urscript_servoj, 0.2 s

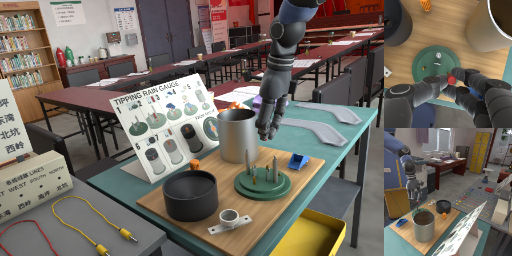R joints 136 6 -124 114 -44 18 -112, 672 128 164, 20 12 -97, 63 -77 4, 0, tips 0 -10 176, 15 14 179, -15 1 175. Torso joints 542. Camera 62 497 456, 90 -25 -35, -30 -94 -12
servoj([2.3660, 0.1130, -2.1646, 1.9922, -0.7606, 0.3082, -1.9617])
rq_move(255)
set_thumb([0.000, -0.010, 0.176])
set_index([0.015, 0.014, 0.179])
set_middle([-0.015, 0.001, 0.175])
set_torso([0.542])

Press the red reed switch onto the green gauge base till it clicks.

servoj([2.3573, 0.1628, -2.2037, 2.0361, -0.6795, 0.3250, -2.2498])
set_thumb([0.000, 0.005, 0.168])
set_index([0.015, -0.006, 0.171])
set_middle([-0.015, -0.004, 0.172])
